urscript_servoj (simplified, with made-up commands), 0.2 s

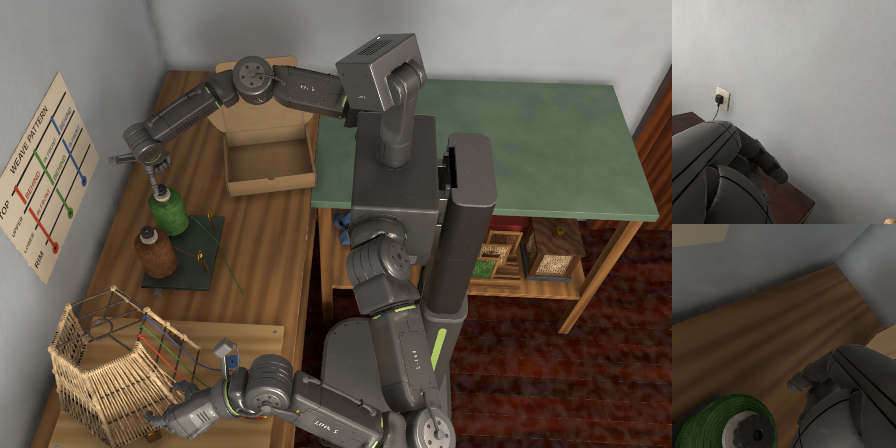R joints 102 12 -124 55 95 -81 115, 649 -163 221, -5 20 -98, 26 -94 -21, 59, tips 12 -10 103, 13 87 105, 5 37 64, -8 34 56, -17 33 50. L joints -45 61 77 126 67 -63 84, 413 489 426, 71 -41 -58, -53 -85 -5, 30, tips 12 -10 104, 12 -69 105, 6 -36 62, -9 -34 55, -18 -33 50. Torso joints 785. Base. Camera 105 819 1358, 5 -61 -79, -100 -7 0
right: servoj([1.7768, 0.2089, -2.1703, 0.9567, 1.6602, -1.4195, 2.0041])
right: rq_move(67)
right: set_thumb([0.012, -0.010, 0.103])
right: set_index([0.013, 0.087, 0.105])
right: set_middle([0.005, 0.037, 0.064])
right: set_ring([-0.008, 0.034, 0.056])
right: set_little([-0.017, 0.033, 0.050])
left: servoj([-0.7814, 1.0595, 1.3407, 2.2067, 1.1779, -1.0997, 1.4709])
left: rq_move(159)
left: set_thumb([0.012, -0.010, 0.104])
left: set_index([0.012, -0.069, 0.105])
left: set_middle([0.006, -0.036, 0.062])
left: set_ring([-0.009, -0.034, 0.055])
left: set_little([-0.018, -0.033, 0.050])
set_torso([0.785])
set_base([0.000, 0.000, 0.0000])

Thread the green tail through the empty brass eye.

right: servoj([1.7794, 0.2167, -2.1670, 0.9665, 1.6612, -1.4142, 1.9977])
right: rq_move(88)
right: set_thumb([0.012, -0.003, 0.104])
right: set_index([0.012, 0.083, 0.105])
right: set_middle([0.005, 0.037, 0.062])
right: set_ring([-0.008, 0.034, 0.055])
right: set_little([-0.018, 0.033, 0.049])
left: rq_move(171)
left: set_thumb([0.012, -0.014, 0.104])
left: set_index([0.012, -0.066, 0.105])
set_base([0.000, 0.000, 0.0002])
